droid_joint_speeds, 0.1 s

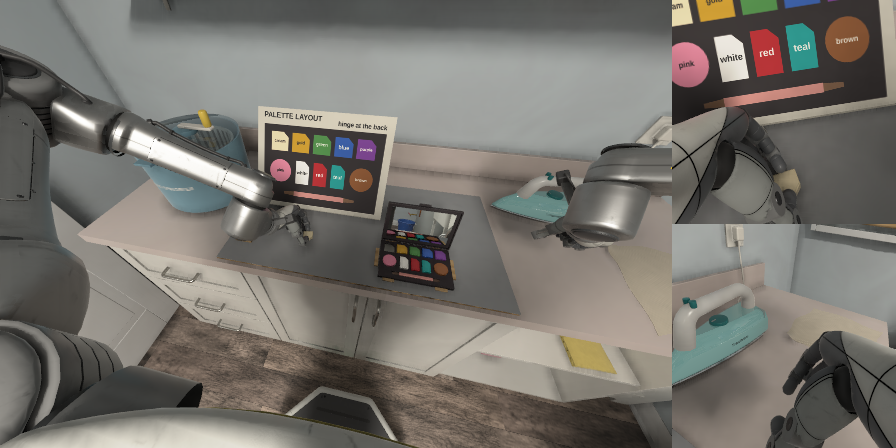R joints 109 82 -122 117 -124 72 -25, 578 -426 111, 44 8 -89, 17 -98 -1, 14, tips 16 29 122, 18 72 123, 7 47 80, -11 43 71. L joints 94 68 -114 128 -154 43 -45, 542 182 18, 8 -43 -90, -98 -18 0, 10, tips 17 -31 122, 18 -69 123, 7 -47 76, -11 -43 69. Torso joints 730. Base. Head 11 47. Camera 134 15 529, 67 13 -73, 19 -98 0

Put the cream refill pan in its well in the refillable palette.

[0.00, 0.00, 0.00, 0.00, 0.00, 0.00, 0.00, 0.86, 0.000, 0.000, 0.000, 0.000, 0.000, 0.000, 0.000, 0.000, 0.000, 0.000, 0.000, 0.000, 0.09, -0.08, 0.13, 0.11, 0.24, 0.37, 0.14, 1.00, 0.000, 0.000, 0.000, 0.000, 0.000, 0.000, 0.000, 0.000, -0.012, 0.000, 0.000, -0.010, 0.000, 0.000, 0.000, 0.00, 0.00, 0.00]
